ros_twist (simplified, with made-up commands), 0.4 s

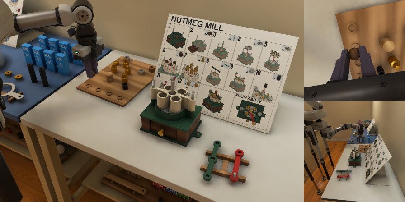R 692 -29 81, 0 0 -100, 99 -17 1, 20. Base. Camera -114 -543 645, 75 27 -60, 33 -95 -1

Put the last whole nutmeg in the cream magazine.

twist: {linear: {x: -0.052, y: -0.201, z: 0.087}, angular: {x: 0.00, y: 0.00, z: 0.00}}
gripper: {position: 0.000}
cmd_vel: {linear: {x: 0.000, y: 0.000}, angular: {z: 0.000}}
